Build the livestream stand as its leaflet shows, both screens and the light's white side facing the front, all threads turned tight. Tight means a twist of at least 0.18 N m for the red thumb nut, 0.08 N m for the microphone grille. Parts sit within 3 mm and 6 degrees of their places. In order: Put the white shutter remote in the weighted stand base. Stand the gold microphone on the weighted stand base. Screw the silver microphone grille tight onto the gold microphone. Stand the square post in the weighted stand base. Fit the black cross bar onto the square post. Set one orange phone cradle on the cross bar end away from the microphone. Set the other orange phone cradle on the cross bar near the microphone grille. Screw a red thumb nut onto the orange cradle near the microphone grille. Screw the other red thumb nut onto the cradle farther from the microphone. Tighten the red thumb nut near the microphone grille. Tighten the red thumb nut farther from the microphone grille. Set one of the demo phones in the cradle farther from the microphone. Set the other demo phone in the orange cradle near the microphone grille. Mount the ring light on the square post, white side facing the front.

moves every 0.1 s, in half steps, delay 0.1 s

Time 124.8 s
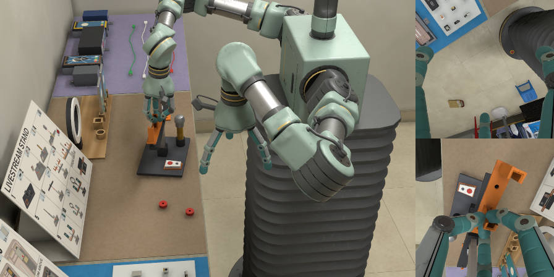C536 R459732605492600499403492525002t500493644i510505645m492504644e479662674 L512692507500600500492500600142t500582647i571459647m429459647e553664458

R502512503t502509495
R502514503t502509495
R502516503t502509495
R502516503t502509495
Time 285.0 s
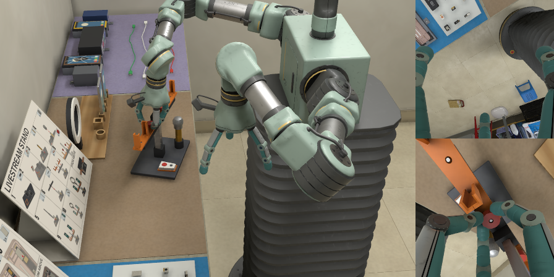C536 R454745615486599502484496599004t500494639i514502643m492496639e480669680 L512692506500600500492500600142t500582647i571459647m429459647e553664458

R508498511487544506500t500516490i463490471m526494481
R510500515491532504500i473490479
hold
Rt500516490i471490478m528492480
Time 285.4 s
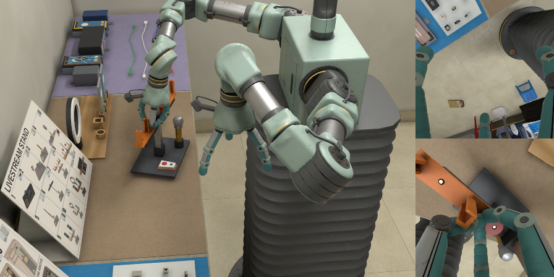C536 R454744614482598499502501600001t500494640i510497641m492496640e480671683 L512692506500600500492500600142t500582647i571459647m429459647e553663458

Rt500516490i471492479m527493481
Rt500514492i474494483m524494484
Rt500511494i477496487m521496488
Rt500508496i480498490m518498491
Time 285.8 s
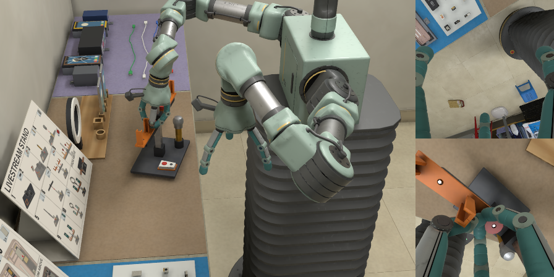C536 R454744614481598499503501600003t500494642i511497643m491497641e480671683 L512692506500600500492500600142t500582647i571459647m429459647e553663458

Rt500506497i483499492m515500493
Rt500506498i484500493m515500494
Rt500503499i488501495m510501496
Rt500499500i492503497m506503498
R506502513503500498500t500490503i502509501m496509502
R506500513503498498500t500482504i510515503m488514504
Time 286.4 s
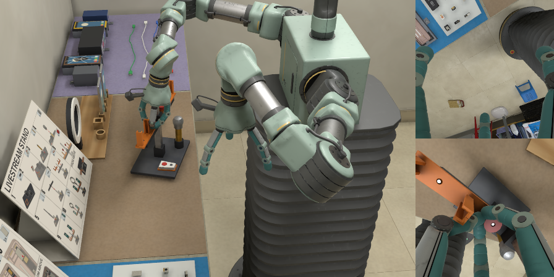C536 R454744614482598499503502600007t500491643i513495643m489497642e480671683 L512692506500600500492500600142t500582647i571459647m429459647e552663458

R505498514503496498500t500482503i512517503m486515504
R504498512503494498500t500484502i510518502m488515503
R502498506503492498500t500489501i506513501m493508501
R500498500505484497500t500496500i500505500m499503500
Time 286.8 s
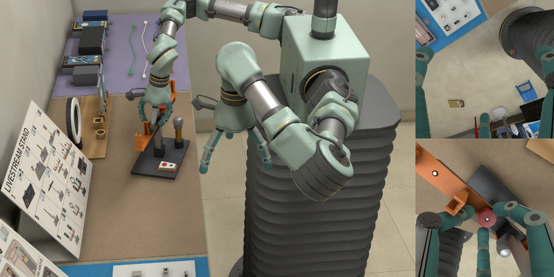C536 R454744617483599500501500600041t500471646i526512646m476513647e481670683 L512692507500600500492500600142t500582647i571459647m429459647e552663458

R498498497507476495500i498501500
R499498498510468493500t500503500i497499500m501499500
R498498501510464493500t500503500m501499500
R498498501510462493500t500503500i499499500
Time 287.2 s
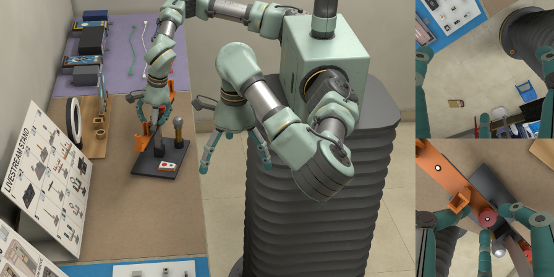C536 R454745616485599503487496599042t500470646i525515646m476514646e480669681 L512692506500600500492500600142t500582647i571459647m429459647e553664458

R500498503509462491500
R500498500510462490500
R501498502510462490500
R500498500510462490500
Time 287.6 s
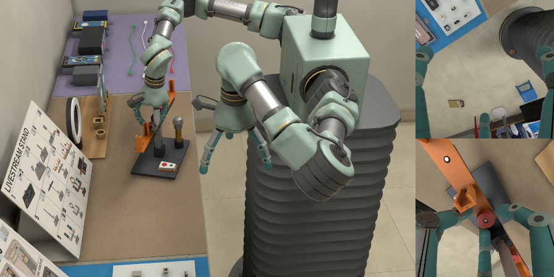C536 R454745616489599505466491594040t500473646i524514646m476513646e479667677 L512692507500600500492500600142t500582647i571459647m429459647e553663458

R501498502509464491500
R501498502505472494500
hold
hold
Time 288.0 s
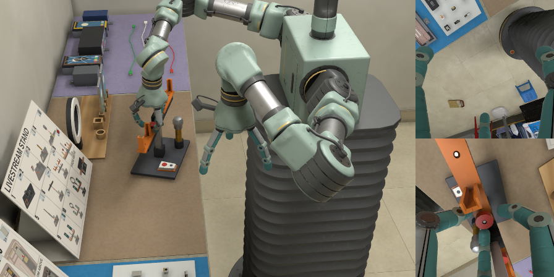C536 R453745616493599508448489585039t500473646i524514646m476513646e479665675 L512692506500600500492500600142t500582647i571459647m429459647e553663458

hold
hold
hold
hold
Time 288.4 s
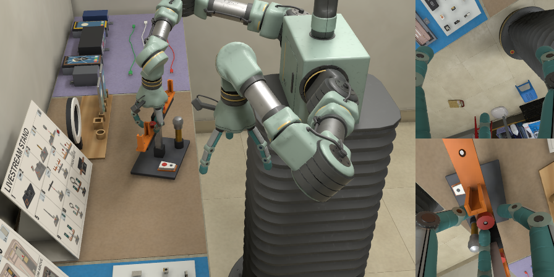C536 R453745615493599508447489584039t500473646i524514646m476513646e479665675 L512692506500600500492500600142t500582647i571459647m429459647e553663458

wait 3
Rt500506500i495497500m504498500
R502496503t500509500i491495500
Rt500504500i496498500m504498500
Rt500498500i496497500m504498500
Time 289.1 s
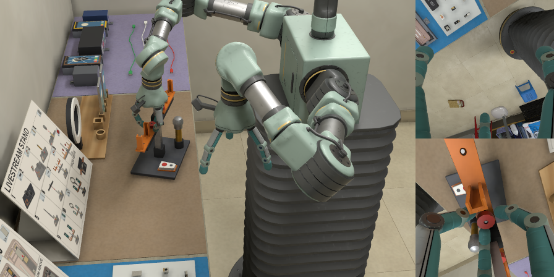C536 R453744616493599508447489584028t500479647i519511647m480512646e479665675 L512692506500600500492500600142t500582647i571459647m429459647e553663458

R502498503t500497500i499500500m504498500
R502498503500502500500t500501500m501500500
R502498503498514504500t500510497i490494495m509495495
R502498503495526506500t500521490i477487485m522487486
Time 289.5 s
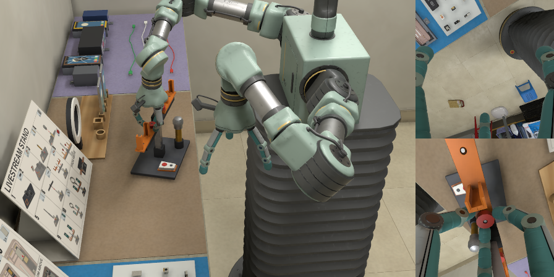C536 R453744616493599508449489585025t500478646i517510647m483510646e479665675 L512692506500600500492500600142t500582647i571459647m429459647e553663458

R503498505491536509500t500529483i466480473m532481475
R505496504490540510500t500530481i463479469m532480473
R505496504488542511500i461481468m529480475
R507496503488544511500t500525484i460487469m528479475
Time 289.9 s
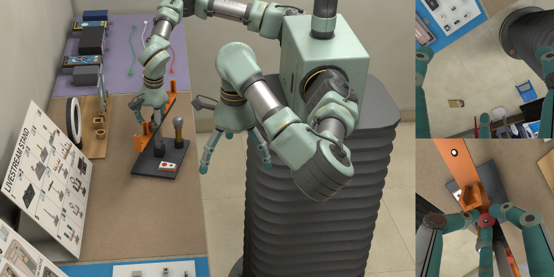C536 R454745616489599505468492594018t500485643i519503645m489511644e480667679 L512692507500600500492500600142t500582647i571459647m429459647e553663458

R507496503488544511500t500522487i460490471m526477477
R505496504488544511500i458491470m525475476
R505494504487544509500i457492469m524474476
R505494504489540508500i457494470e503524518
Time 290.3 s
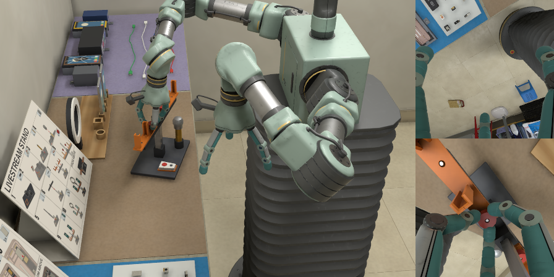C536 R454745616485599501492497600018t500485643i520501645m491514643e480669682 L512692506500600500492500600142t500582647i571459647m429459647e553664458

R505494504492530506500i457496472m522472477
hold
R502496503497508502500t501521488i457498471m521471478
hold
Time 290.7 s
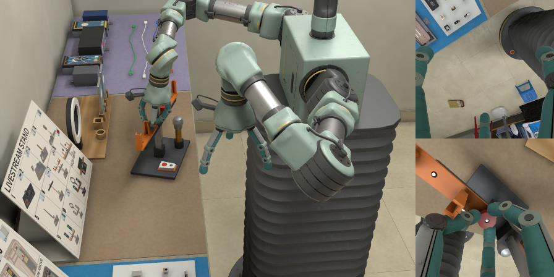C536 R454745616483599501504500600018t500485643i520502645m491514643e480672683 L512692506500600500492500600142t500582647i571459647m429459647e553663458

Rt501520488i456499471m520470478
Rt501520488i456500471m519470478
Rt502519489i456501471m518469479
Rt502519489i455502471
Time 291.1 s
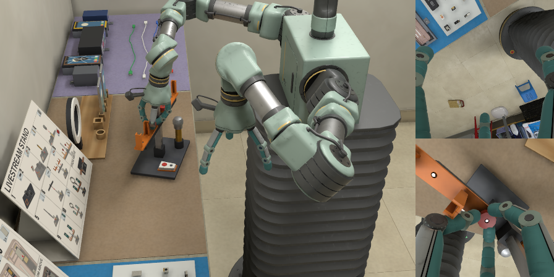C536 R454745616483599500504500600019t500485644i520502645m489513644e481672683 L512692506500600500492500600142t500582647i571459647m429459647e553663458

R502496503498500501500t501510495i472498486m514486490
R502496503498498501500t500501500i500499500m502501500
R502496503500494500500t500499500i501501500m501502500
R502498503502492499500t500497500i502502500m498501500
R501498502502492499500t500497499i501502499m497501500
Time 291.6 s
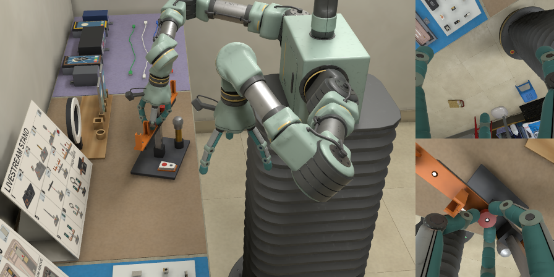C536 R454744616483599500502500600023t500483644i523502646m489515644e481671683 L512692506500600500492500600142t500582647i571459647m429459647e553663458

R501498502502492499500t500494501i503506500m493501501
R500498500503486498500t500493502i503507500m491500502
R500498500507474495500t500494502i501508500m491499502
R497498500510464493500t500496501i499506500
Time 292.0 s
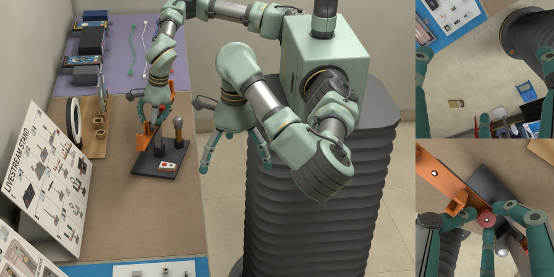C536 R454744616484599501496498600034t500476646i525508646m482515645e480671682 L512692507500600500492500600142t500582647i571459647m429459647e553663458

R497498500511458492500m496499501
R498498501513456491500t500498501
R500498500513454491500
R501496502512454489500
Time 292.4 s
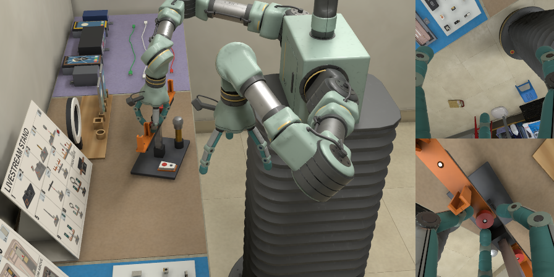C536 R454745616488599504472492596038t500473646i524513646m477514646e480668679 L512692506500600500492500600142t500582647i571459647m429459647e553663458

R501496502512454489500m499500500
R501498502509462489500
R501498502505476494500
Rt500499500
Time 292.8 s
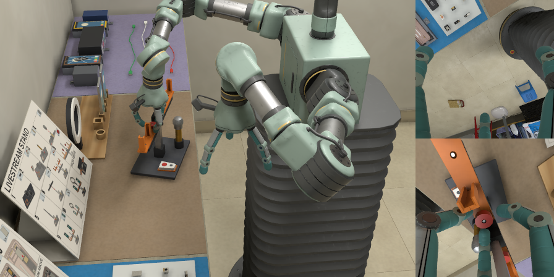C536 R454744616493599508450489586039t500473647i524513646m477513646e479666676 L512692506500600500492500600142t500582647i571459647m429459647e553663458

Rm499501501
Rt500505500i493497501m504499501
Ri492496501
Rt500506500i496498500m505498500
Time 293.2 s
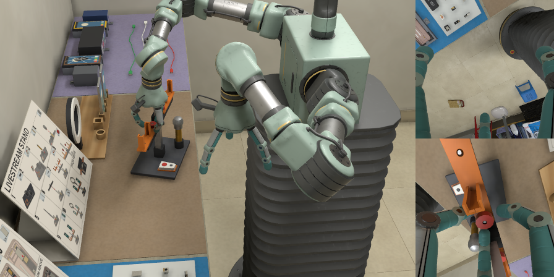C536 R454744616493599508447489584035t500475647i521512647m477513647e479666676 L512692507500600500492500600142t500582647i571459647m429459647e553663458

Rt500506500i496498500m506497500
Rt500504498i494497497m506496497
Rt500513493i482490490m517490490
Rt500521488i472483481m525485482
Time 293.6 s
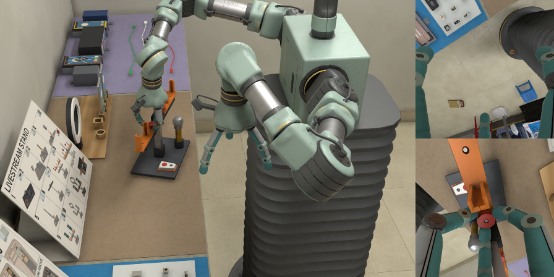C536 R454744616493599508447489584024t500480646i517510647m484510646e479666676 L512692506500600500492500600142t500582647i571459647m429459647e553663458

Rt500524487i470482478m527485481
Rt500526484i465481471m533482473
Rt500525485
Rt500524486i466482473m533482474
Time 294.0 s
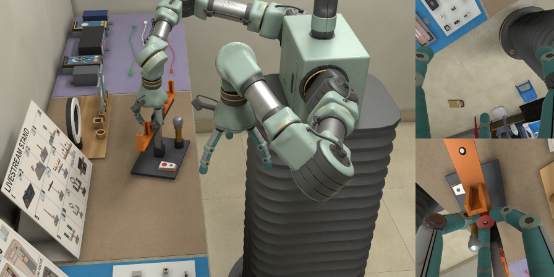C536 R454744616493599508447489584018t500484644i515507645m484508645e479666676 L512692506500600500492500600142t500582647i571459647m429459647e553663458

Rt500523486i467483474m533483475
Rm532483475
Rt500522487i467484475m532483476
R502498503498506501500
R502498503496520505500
R502498503493532507500
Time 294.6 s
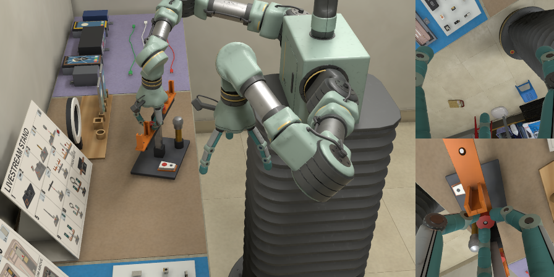C536 R453745616493599508450490586018t500484644i515508645m484509645e479666676 L512692506500600500492500600142t500582647i571459647m429459647e553663458

R505496504491538511500
R505496504490542510500
R506496505488542511500t500521488i466487475m530482477
R507496503487542509500m528481478
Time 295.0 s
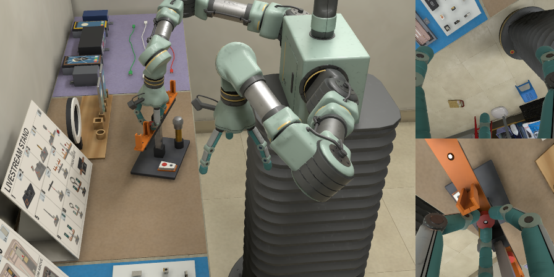C536 R454745616489599505471492595018t500484644i517505645m487511645e480668679 L512692507500600500492500600142t500582647i571459647m429459647e553663458

R507496503487542509500t500520489i465490476m526480479
R507496503487542509500t500519489i464492476m524479479
R506496505487542509500t500518490i464494477m523478480
R506496505490536507500m521477482
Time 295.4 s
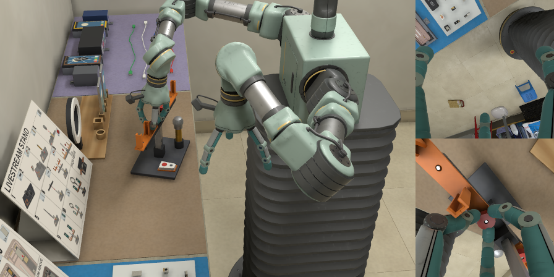C536 R454745616484599501494498600018t500485644i518503645m489514644e480670683 L512692507500600500492500600142t500582647i571459647m429459647e553663458

R505496504493524505500t500517491i463496477m520475482
Ri462498477m520474481
Ri462499477m518473482
Rt501516491i462500477m517473483
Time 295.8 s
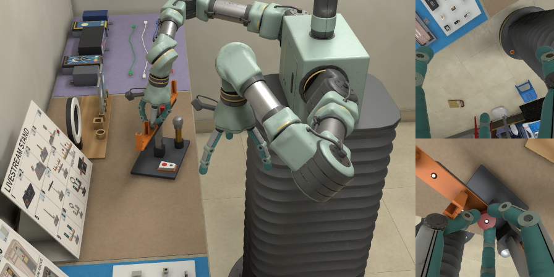C536 R454745616482598500504500600018t500485644i518502645m490514644e481671683 L512692506500600500492500600142t500582647i571459647m429459647e553663458

Rt501515491i462501477m516472483
Rt501515492i462502478m515472484
Rt501515492i461503478m515471483
Rt501511494i468501483m514478487
R504496502500500500500t500504498i490498496m505493497
R504496502500496500500t500499500i501500500m500501500
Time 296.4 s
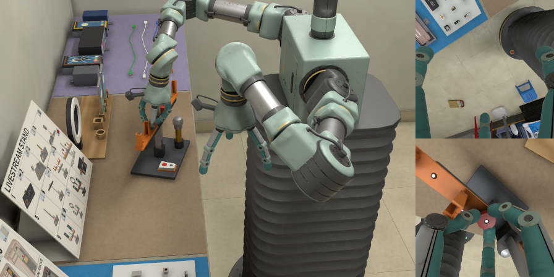C536 R454744616482598500504500600019t500484644i519502646m490514644e481671683 L512692506500600500492500600142t500582647i571459647m429459647e553663458

R504498502500494500500t500498500i501501500m498501500
R501498502502492499500t500497500i501503500m496501500
R500498503502492499500t500496500i502503499m496501500
R500498503503490498500t500492501i505507500m491500502
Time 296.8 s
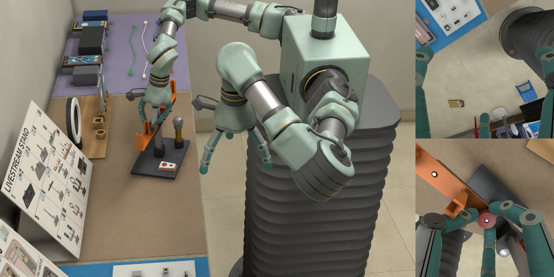C536 R454744616483599501499499600026t500481644i522504646m487516644e480671683 L512692506500600500492500600142t500582647i571459647m429459647e553663458

R500498503505480497500t500492502i505508500m491499502
R498498501508470494500i501508501m493498502
R497496500511460492500m496498501
R499498498513456491500m497499501
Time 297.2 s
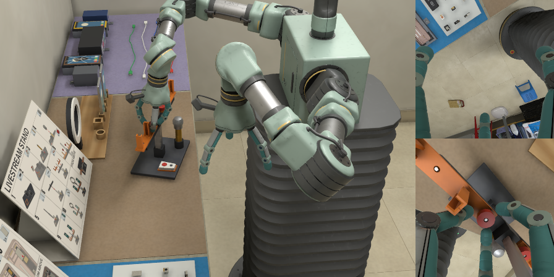C536 R454744616486599503485495599038t500473646i525513647m478514646e480669681 L512692507500600500492500600142t500582647i571459647m429459647e553663458

R499498498512454489500i499501500
R500498500512454489500
R501498502511454487500
R501498502510456490500
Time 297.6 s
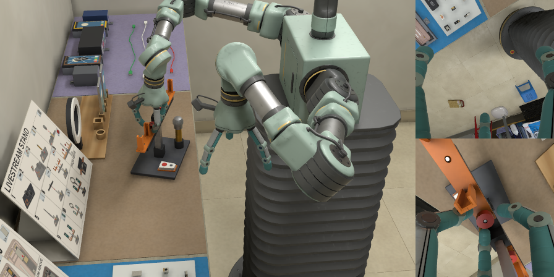C536 R454744616491599506460490591039t500473646i524514647m476513647e479667677 L512692506500600500492500600142t500582647i571459647m429459647e553663458

R500498503507468493500
Rt500499501
R502498503
Rt500504500i496498500m504498500
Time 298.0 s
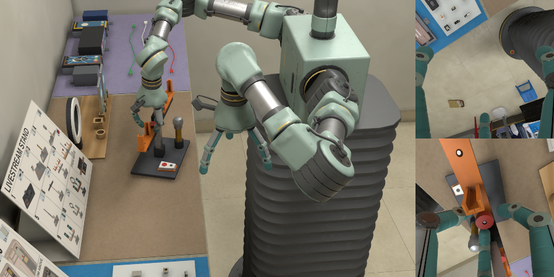C536 R453744616493599508447489584040t500472647i524514647m476513647e479666675 L512692506500600500492500600142t500582647i571459647m429459647e553663458

Rt500506500i495498500
Rt500506500i495498500m505498500
Rt500506500i495497500m505498500
Ri496497500m504498500
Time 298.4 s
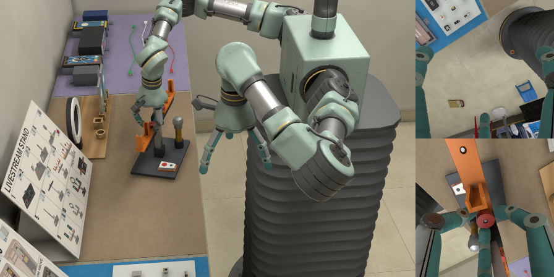C536 R454744616493599509447489584028t500479647i519511647m481511647e479665675 L512692507500600500492500600142t500582647i571459647m429459647e553663458

Rt500505498i494497498m506497498
Rt500512494i485491492m514491492
Rt500502499i498498499m501499500
Ri497498499m500499500
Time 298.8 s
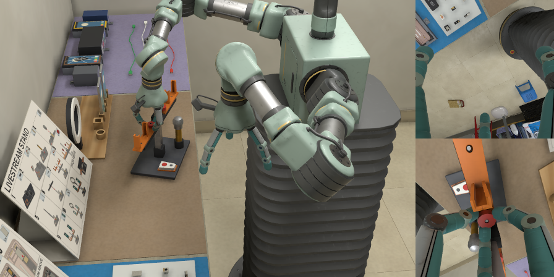C536 R453744616493599508447489584023t500481646i518510647m485509646e479666675 L512692507500600500492500600142t500582647i571459647m429459647e553663458

Rt500507497i490494495m507496496
R501498502500502500500t500513494i482490490m516491491
R502498503498514504500t500516492i479488488m518490489
R504496502493526507500i479488488
R505496504490536510500
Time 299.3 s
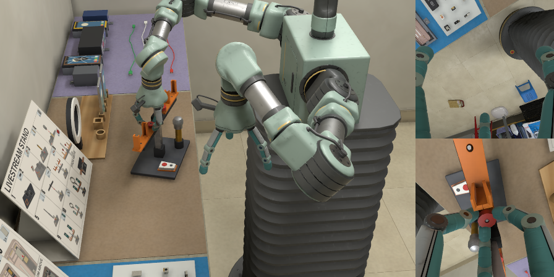C536 R454745616493599508450489586020t500482646i518510647m487508645e479666676 L512692506500600500492500600142t500582647i571459647m429459647e553663458

R505496504490540510500t500513494i478490489m516490491
R505496504490544510500i478492489
R505496504490544510500
R505498504488544511500t500511495i477495489m512488492
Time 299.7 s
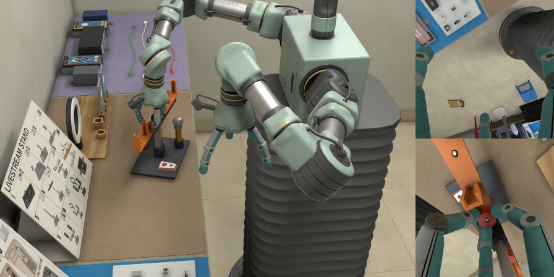C536 R454744616489599505471492595019t500484645i520507647m488511645e480668679 L512692507500600500492500600142t500582647i571459647m429459647e553663458

R506498505487542509500t500510495i478497490m510488493
R508496504487542509500t500508496i478500491m508487494
R508496504489540508500i478502491m507487494
R505498504492530506500t501507497i478504492m506486495
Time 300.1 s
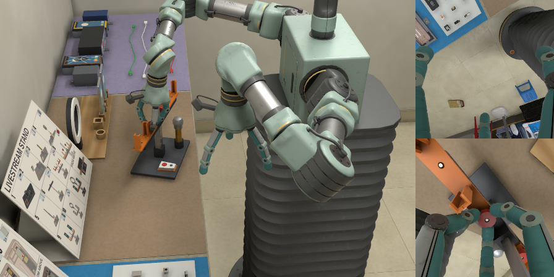C536 R454744616484599501494498600020t500484645i520505647m489513645e480670683 L512692506500600500492500600142t500582647i571459647m429459647e553663458

Rt501507497m505484495
Rt501507497
Rt501508496i483497492m503484495
Rt501507497i484497493m502484496
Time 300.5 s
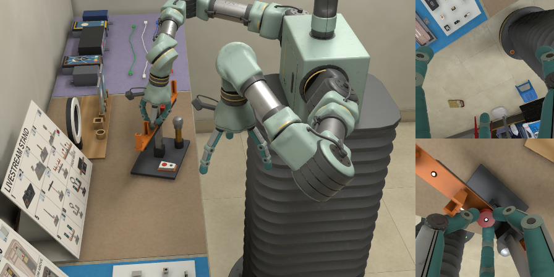C536 R454744616483598501504500600020t500483646i516511647m489512645e481671683 L512692507500600500492500600142t500582647i571459647m429459647e553663458

Rt501507497i485497493
Rt501507497i484496493
Rt501508497
Rt500504499i492498497m503494498
R502498503498496501500t500499500i500499500m503506500
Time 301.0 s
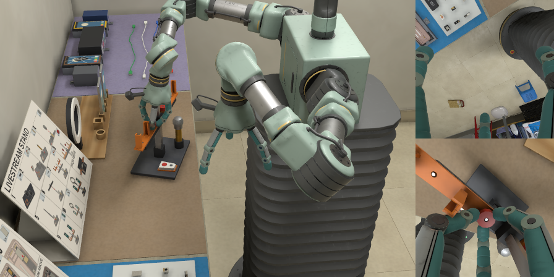C536 R454744616483598501504500600019t500484646i517512647m485503645e481671683 L512692506500600500492500600142t500582647i571459647m429459647e553663458

R502498503500494500500t500498500i501500500m502507500
R502498503502492499500t500496500i501501499m500507500
R501498502502492499500t500495500i501502499m498505500
R501498502502490499500t500492500i505503499m493507500
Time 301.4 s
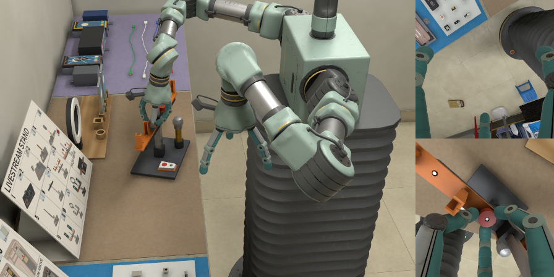C536 R455744616483599500501500600024t500481646i519513647m486510645e481670683 L512692507500600500492500600142t500582647i571459647m429459647e553663458

R500498500503486498500m491505501
R500498500505480497500i503501500m490504501
R498498501507476495500t500498500i501499500m495500501
R498498501508474494500
